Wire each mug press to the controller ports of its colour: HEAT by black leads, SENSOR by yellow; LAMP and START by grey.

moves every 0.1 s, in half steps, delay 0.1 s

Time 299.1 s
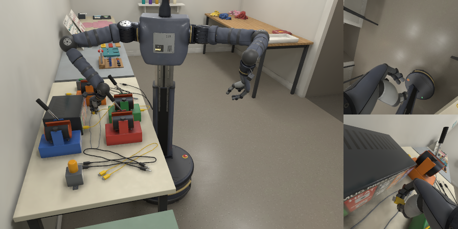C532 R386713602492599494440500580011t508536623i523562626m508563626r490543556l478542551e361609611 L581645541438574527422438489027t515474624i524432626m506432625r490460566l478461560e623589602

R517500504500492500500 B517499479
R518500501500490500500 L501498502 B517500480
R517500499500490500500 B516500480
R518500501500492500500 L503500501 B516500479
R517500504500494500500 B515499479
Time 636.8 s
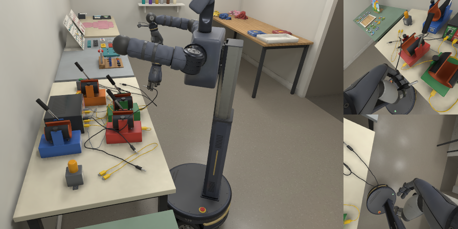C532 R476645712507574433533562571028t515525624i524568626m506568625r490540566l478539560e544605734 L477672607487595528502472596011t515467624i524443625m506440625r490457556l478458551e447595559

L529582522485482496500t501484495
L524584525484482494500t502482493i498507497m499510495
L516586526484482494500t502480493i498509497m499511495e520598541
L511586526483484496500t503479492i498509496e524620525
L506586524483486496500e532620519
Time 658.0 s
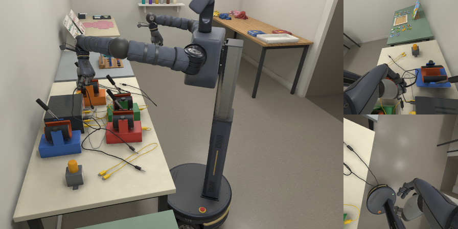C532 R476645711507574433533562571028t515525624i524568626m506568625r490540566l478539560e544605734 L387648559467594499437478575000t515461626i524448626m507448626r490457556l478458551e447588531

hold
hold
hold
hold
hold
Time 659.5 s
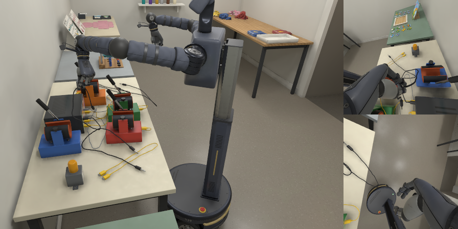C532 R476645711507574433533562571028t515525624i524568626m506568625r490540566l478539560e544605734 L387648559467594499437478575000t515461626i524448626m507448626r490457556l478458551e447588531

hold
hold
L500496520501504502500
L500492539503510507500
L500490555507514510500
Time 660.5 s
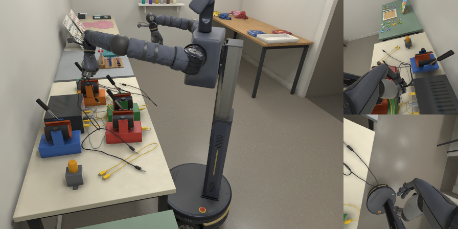C532 R476645711507574433533562571028t515525624i524568626m506568625r490540566l478539560e544605734 L387645579459590513452467581000t515461626i524448626m507448626r490457556l478458551e447586537

L519492555509514507500
L536494543509512500500
L550498524508510494500
L560502507507508491500
L563504494506506489500e505494465
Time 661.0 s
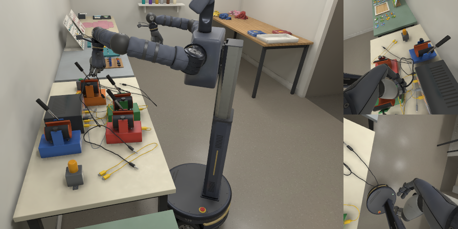C532 R476645712507574433533562571028t515525624i524568626m506568625r490540566l478539560e544605734 L395644591460588524462460583000t515461626i524448626m507448626r490457556l478458551e447584537

L563506490507506486500e506492465
L563506490507506486500
L562506493505504487500
L563504494503502488500
L564506496503500488500
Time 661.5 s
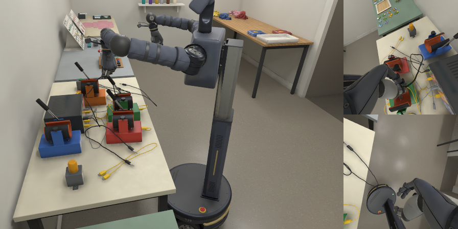C532 R476645711507574433533562571028t515525624i524568626m506568625r490540566l478539560e544605734 L413645589471591531461460583000t515461626i524448626m507448626r490457556l478458551e449583527

L564504496503500488500
L562504497502500488500
L562506497502498488500
L564508501503498488500
L563508503504500489500
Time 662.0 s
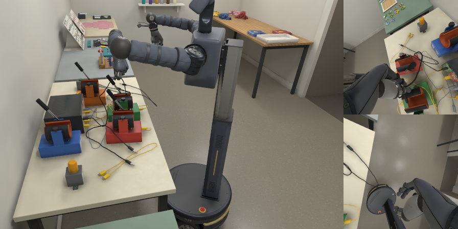C532 R476645711507574433533562571028t515525624i524568626m506568625r490540566l478539560e544605734 L430647588480592532456462581000t515461626i524448626m507448626r490457556l478458551e451584521

L563508503504500489500
L563512505502498488500
L561514511500498489500e498500510
L559516516498498490500
L557518517498498490500
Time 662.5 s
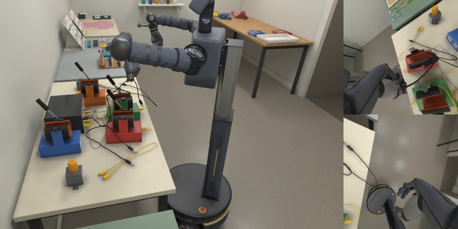C532 R476645711507574433533562571028t515525624i524568626m506568625r490540566l478539560e544605734 L447650590488593534452465580000t515461626i524448626m507448626r490457556l478458551e451585519

L558520518497498488500
L558520518497498488500
L558520518498496490500
L557520517498496490500
L548516514499498492500
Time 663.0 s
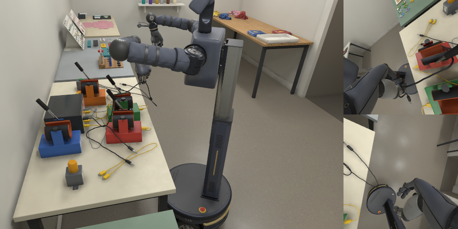C532 R476645711507574433533562571028t515525624i524568626m506568625r490540566l478539560e544605734 L463655595496595531446472580000t515461626i524448626m507448626r490457556l478458551e448588526

L535512511499498494500
L520506506
L505502502501500497500
hold
hold
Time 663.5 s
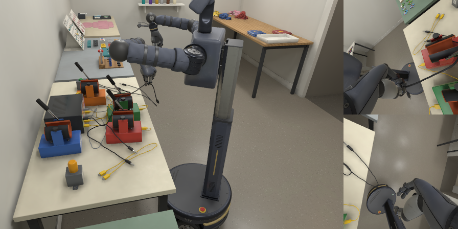C532 R476645711507574433533562571028t515525624i524568626m506568625r490540566l478539560e544605734 L470658597500595530445474579000t515461626i524448626m507448626r490457556l478458551e447590530

hold
hold
hold
hold
hold
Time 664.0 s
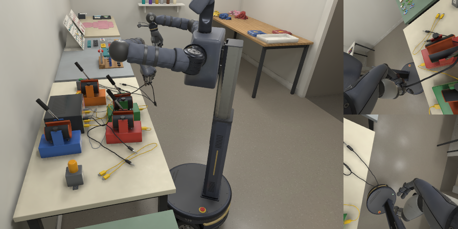C532 R476645711507574433533562571028t515525624i524568626m506568625r490540566l478539560e544605734 L470658597500595531445474579000t515461626i524448626m507448626r490457556l478458551e447590529

hold
hold
hold
hold
hold
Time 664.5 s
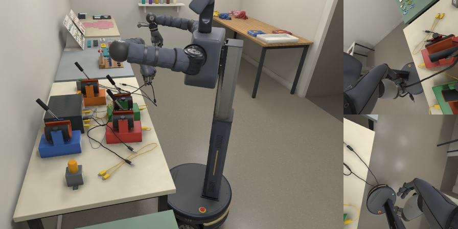C532 R476645711507574433533562571028t515525624i524568626m506568625r490540566l478539560e544605734 L470658597500595531445474579000t515461626i524448626m507448626r490457556l478458551e447590529

hold
hold
hold
hold
hold
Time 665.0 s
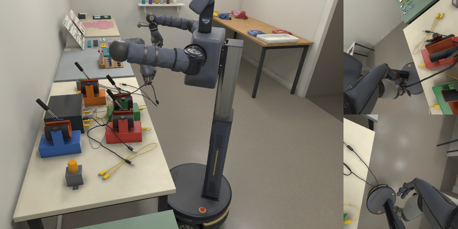C532 R476645711507574433533562571028t515525624i524568626m506568625r490540566l478539560e544605734 L470658597500595531445474579000t515461626i524448626m507448626r490457556l478458551e447590529

hold
hold
hold
hold
hold
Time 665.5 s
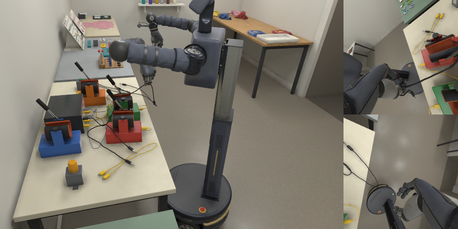C532 R476645711507574433533562571028t515525624i524568626m506568625r490540566l478539560e544605734 L470658597500595531445474579000t515461626i524448626m507448626r490457556l478458551e447590529

hold
hold
hold
hold
hold
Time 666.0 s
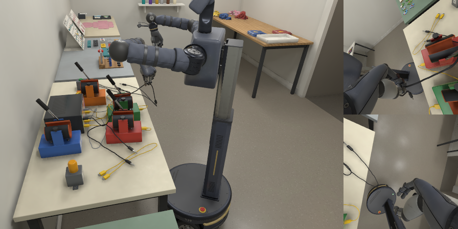C532 R476645711507574433533562571028t515525624i524568626m506568625r490540566l478539560e544605734 L470658597500595531445474579000t515461626i524448626m507448626r490457556l478458551e447590529

hold
hold
hold
hold
hold
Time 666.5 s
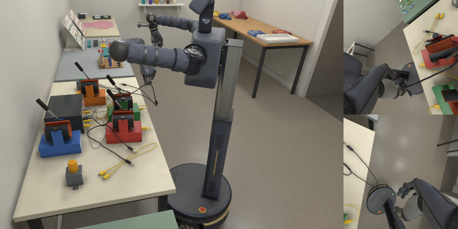C532 R476645711507574433533562571028t515525624i524568626m506568625r490540566l478539560e544605734 L470658597500595531445474579000t515461626i524448626m507448626r490457556l478458551e447590529

hold
hold
hold
hold
hold
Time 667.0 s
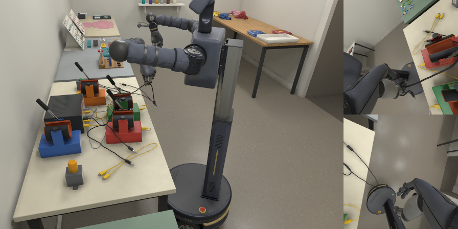C532 R476645711507574433533562571028t515525624i524568626m506568625r490540566l478539560e544605734 L470658597500595531445474579000t515461626i524448626m507448626r490457556l478458551e447590529

hold
hold
hold
hold
hold
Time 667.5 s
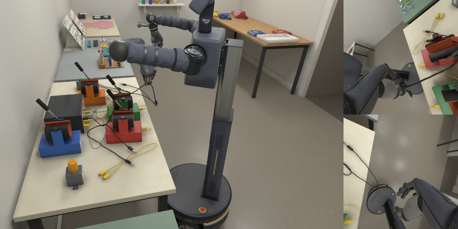C532 R476645711507574433533562571028t515525624i524568626m506568625r490540566l478539560e544605734 L470658597500595531445474579000t515461626i524448626m507448626r490457556l478458551e447590529

hold
hold
L499510492497492499500
L497522482496486500500
L495526478496482500500
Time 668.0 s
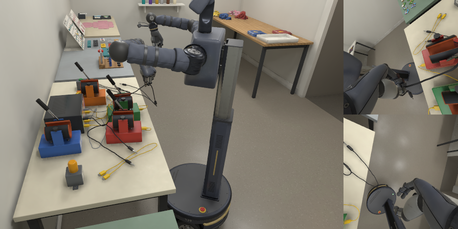C532 R476645712507574433533562571028t515525624i524568626m506568625r490540566l478539560e544605734 L469660596498596529440476577000t515461626i524448626m507448626r490457556l478458551e447591528

L497526477497482499500
L496528476497482497500
L494528476497482497500
L493528479497482499500
L495528478496482500500e504508479
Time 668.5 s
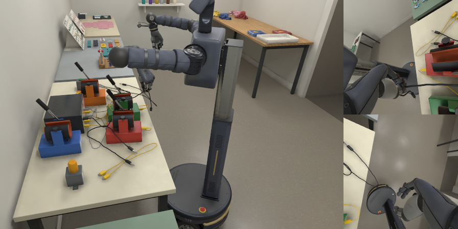C532 R476645711507574433533562571028t515525624i524568626m506568625r490540566l478539560e544605734 L468667590495597526429479567000t515461626i524448626m507448626r490457556l478458551e448595523

L495526478495482498500e504508483
L495526478497482497500e505510482
L496526480497482499500
L497522482497486499500
L498512490499492498500
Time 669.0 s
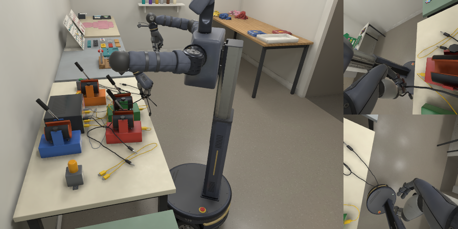C532 R476645711507574433533562571028t515525624i524568626m506568625r490540566l478539560e544605734 L466675584493598521418482554000t515461626i524448626m507448626r490457556l478458551e449598517

hold
hold
hold
hold
hold
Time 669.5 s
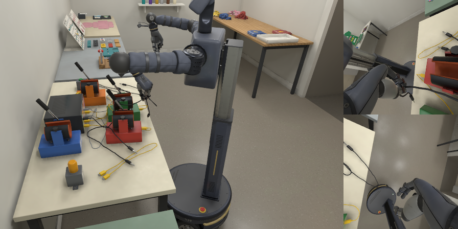C532 R476645711507574433533562571028t515525624i524568626m506568625r490540566l478539560e544605734 L466675583493598521417483553000t515461626i524448626m507448626r490457556l478458551e450598516

hold
hold
hold
hold
hold
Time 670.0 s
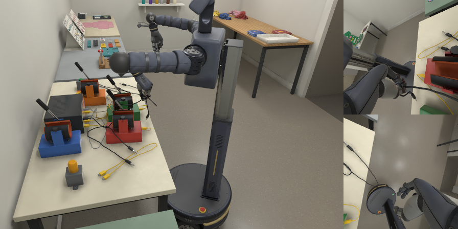C532 R476645711507574433533562571028t515525624i524568626m506568625r490540566l478539560e544605734 L466675583493598521417483553000t515461626i524448626m507448626r490457556l478458551e450598516

hold
hold
hold
hold
hold
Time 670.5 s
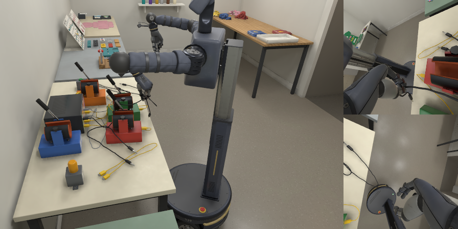C532 R476645711507574433533562571028t515525624i524568626m506568625r490540566l478539560e544605734 L466675583493598521417483553000t515461626i524448626m507448626r490457556l478458551e450598516

hold
hold
hold
hold
hold
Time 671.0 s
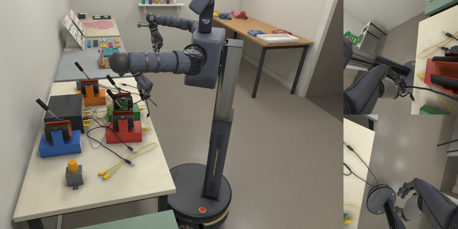C532 R476645711507574433533562571028t515525624i524568626m506568625r490540566l478539560e544605734 L466675583493598521417483553000t515461626i524448626m507448626r490457556l478458551e450598516

hold
hold
hold
hold
hold
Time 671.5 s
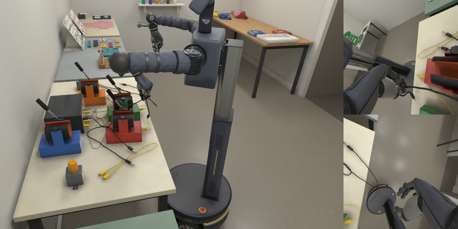C532 R476645711507574433533562571028t515525624i524568626m506568625r490540566l478539560e544605734 L466675583493598521417483553000t515461626i524448626m507448626r490457556l478458551e450598516

hold
hold
hold
hold
hold
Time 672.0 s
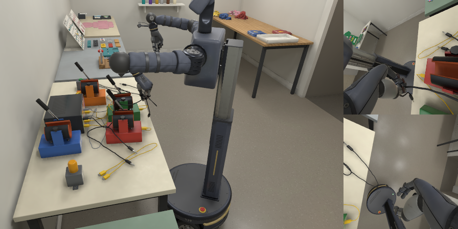C532 R476645711507574433533562571028t515525624i524568626m506568625r490540566l478539560e544605734 L466675583493598521417483553000t515461626i524448626m507448626r490457556l478458551e450598516

hold
hold
hold
hold
hold
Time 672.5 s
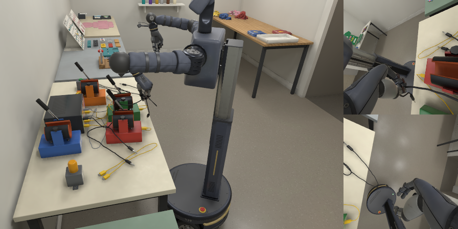C532 R476645711507574433533562571028t515525624i524568626m506568625r490540566l478539560e544605734 L466675583493598521417483553000t515461626i524448626m507448626r490457556l478458551e450598516

L498510496
L494522492
L495528489
L497528488
L497528488
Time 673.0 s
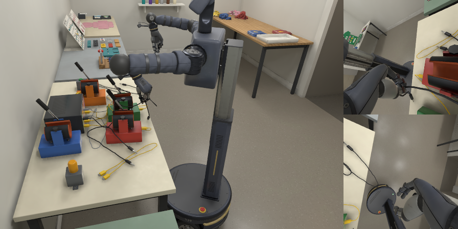C532 R476645711507574433533562571028t515525624i524568626m506568625r490540566l478539560e544605734 L465680581493598521417483553000t515461626i524448626m507448626r490457556l478458551e450601515

L498528486
L502526484
L504526483
L503526486
L503526486
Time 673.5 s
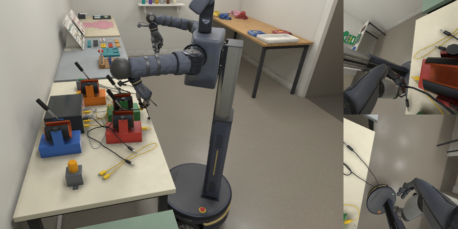C532 R476645711507574433533562571028t515525624i524568626m506568625r490540566l478539560e544605734 L465687578493598521417483553000t515461626i523448626m507448626r490457556l478458551e451604513

L502526484
L504524483
L504524485
L503522488
L500512491
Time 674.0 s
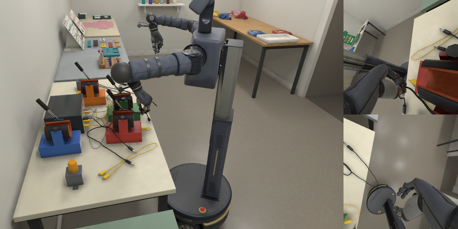C532 R476645711507574433533562571028t515525624i524568626m506568625r490540566l478539560e544605734 L466694574493598521417483553000t515461626i523448626m507448626r490457556l478458551e452608511

L500504496
hold
hold
hold
L499496498502490504500
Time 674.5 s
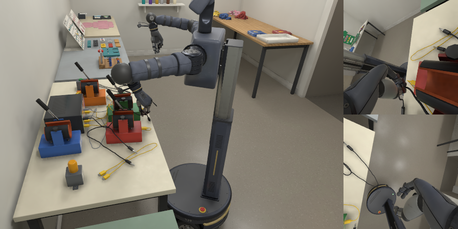C532 R476645711507574433533562571028t515525624i524568626m506568625r490540566l478539560e544605734 L466695573493598521417483553000t515461626i523448626m507448626r490457556l478458551e452609510

L498494494506482508500
L494492492507478510500
L493492490507478510500
L496494491505476511500e515490474
L496498491504478509500
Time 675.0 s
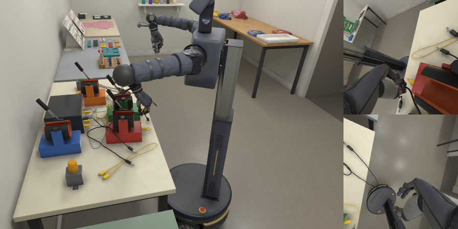C532 R476645711507574433533562571028t515525624i524568626m506568625r490540566l478539560e544605734 L464693571480595523411473535000t515461626i523448626m507448626r490457556l478458551e456607502

L495504489501480508500
L498510486501482508500
L501516487499484507500
L504520489498486505500
L506524493498486505500
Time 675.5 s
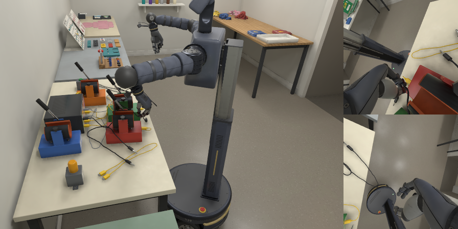C532 R476645711507574433533562571028t515525624i524568626m506568625r490540566l478539560e544605734 L464696568471594519408467522000t514461626i523448626m507448626r490457556l478458551e458607498

L506524493498486505500
L504522494498486505500
L504520494498488505500
L502512495499492503500
L501504497
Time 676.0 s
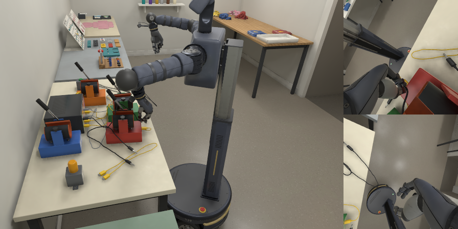C532 R476645711507574433533562571028t515525624i524568626m506568625r490540566l478539560e544605734 L465702566464592513408463511000t514461626i523448626m507448626r490457556l478458551e459611498

hold
hold
hold
Lt502480492i498509496m499508495r500500501l500500501
Lt501492496i500500498m499499497r500501504l501501503
Lt501505499i500490500m500490499r500502508l501502507
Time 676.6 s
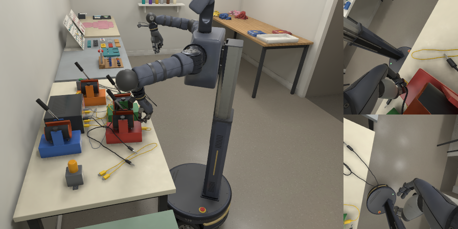C532 R476645711507574433533562571028t515525624i524568626m506568625r490540566l478539560e544605734 L464702566464592513408463511000t514461625i524448626m507448626r490457556l478458551e459611498

Lt501511499i500487499m500487499r500502505l500502504
Lt501513500i500487499m500488500l500501502
Li500493500m500494500r500500502l500500502
Lt500503500i500498500
Lm500501500r500500502
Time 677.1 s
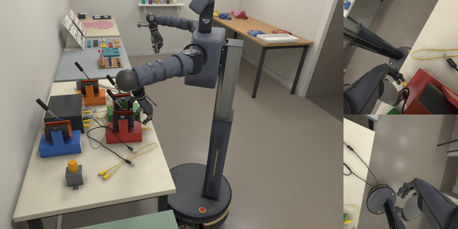C532 R476645711507574433533562571028t515525624i524568626m506568625r490540566l478539560e544605734 L464702566464592513408463511024t515472624i524433625m506433625r490459564l478461558e459611498

Li500501500r500500502l500500502
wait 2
Lr500500501
L503490501499502498500t500502500i500498500m500498500
L507472501498508496500
L511458506499514494500i500499500e496478506
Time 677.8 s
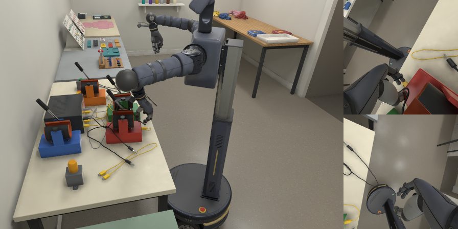C532 R476645711507574433533562571028t515525624i524568626m506568625r490540566l478539560e544605734 L465701566465593513408463511023t515472624i524434625m506434625r490460566l478461560e459610498

L518454512498518490500e490476513
L518460516496532491500e481480532
L512474519492552492500e471482548
L508486518491566493500
L507494521491572493500
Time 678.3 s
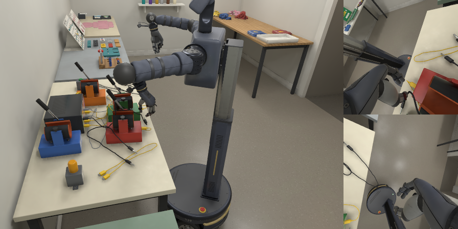C532 R476645711507574433533562571028t515525624i524568626m506568625r490540566l478539560e544605734 L469691570476595518412471537026t515474624i524433625m506433625r490460566l478461560e455605503

L510496522491572495500
L510498522490572498500
L510500522489572500500
L508504523489570500500e480492585
L507506525489570500500
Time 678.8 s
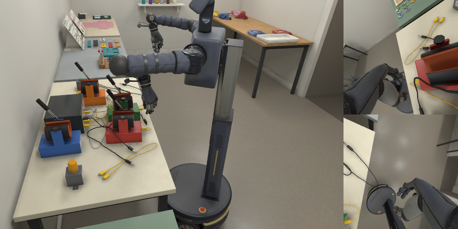C532 R476645711507574433533562571028t515525624i524568626m506568625r490540566l478539560e544605734 L472690575493598520455479587026t515474624i524433625m506433625r490460566l478461560e447604523

L505506526488572503500
L506510528489572505500
L505516533488570507500
L504522533489570509500e502518586
Re499502498 L501526532490570511500e506530569
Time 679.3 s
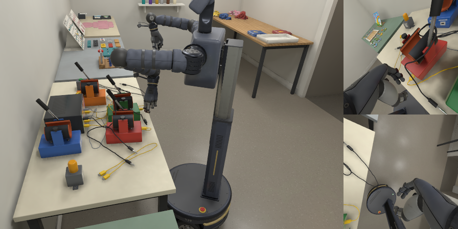C532 R476645711507574433533562571028t515525624i524568626m506568625r490540566l478539560e544605734 L474693583501599511519489598026t515474624i524433625m506433625r490460566l478461560e445603546

L500528530492570512500e507540551
L499528529493570514500e509538546
L501528528496570515500e512528547
L499528529496570515500e511530536
L500526526497564514500e507534517
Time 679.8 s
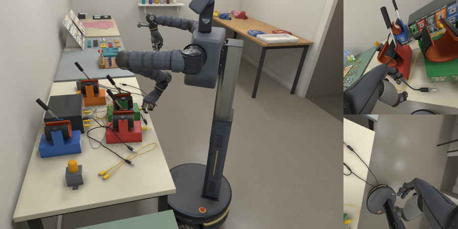C532 R476645711507574433533562571028t515525624i524568626m506568625r490540566l478539560e544605734 L473700591494600504576502565026t515474624i524433625m506433625r490460566l478461560e447612561

L500522520500552511500e504526505
L498514512501534508500e503516503
L500506504502516504500
hold
hold
